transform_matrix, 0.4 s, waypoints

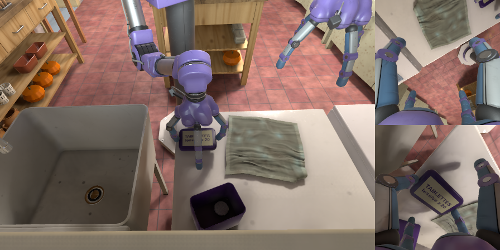R 634 -328 45, 8 -2 -100, 54 84 3, 125, tips 0 -75 179, 120 0 175, 0 70 179, -116 0 177. L 737 18 282, 0 0 -100, -36 -93 0, 195, tips 0 110 179, 110 0 179, 0 -110 179, -110 0 179. Camera 994 -575 643, -55 32 -77, 54 84 -4
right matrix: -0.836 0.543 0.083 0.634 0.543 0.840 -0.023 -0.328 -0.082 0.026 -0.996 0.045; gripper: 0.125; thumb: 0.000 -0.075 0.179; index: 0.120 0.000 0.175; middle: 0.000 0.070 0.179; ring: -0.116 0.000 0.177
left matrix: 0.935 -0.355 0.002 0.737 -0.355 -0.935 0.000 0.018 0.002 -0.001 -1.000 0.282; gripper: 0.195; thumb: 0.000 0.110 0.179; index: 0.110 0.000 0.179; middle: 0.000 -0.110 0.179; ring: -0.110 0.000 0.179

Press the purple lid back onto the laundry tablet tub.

right matrix: -0.836 0.542 0.088 0.634 0.543 0.839 -0.013 -0.328 -0.081 0.037 -0.996 0.052; gripper: 0.111; thumb: 0.000 -0.058 0.178; index: 0.116 0.000 0.177; middle: 0.000 0.046 0.175
left matrix: 0.935 -0.355 0.002 0.737 -0.355 -0.935 0.001 0.018 0.002 -0.001 -1.000 0.282
